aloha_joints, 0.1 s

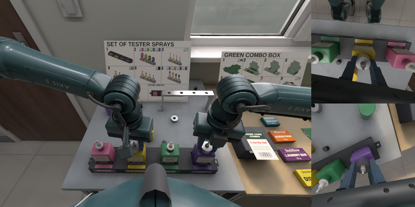R joints 81 50 -85 134 -95 93 96, 316 -157 122, 0 0 -100, -22 -98 0, 32. L joints 106 26 -110 126 -86 72 -93, 318 64 121, 1 0 -100, 16 99 0, 32. Torso joints 375. Base. Head 0 45. Camera 111 0 506, 71 0 -70, 0 -100 0
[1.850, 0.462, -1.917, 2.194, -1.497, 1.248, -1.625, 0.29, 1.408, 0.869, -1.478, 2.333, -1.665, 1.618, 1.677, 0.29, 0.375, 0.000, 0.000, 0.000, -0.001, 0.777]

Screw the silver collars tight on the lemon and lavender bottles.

[1.849, 0.460, -1.916, 2.193, -1.497, 1.250, -1.610, 0.00, 1.408, 0.870, -1.478, 2.334, -1.666, 1.618, 1.659, 0.00, 0.375, 0.000, 0.000, 0.000, -0.001, 0.777]
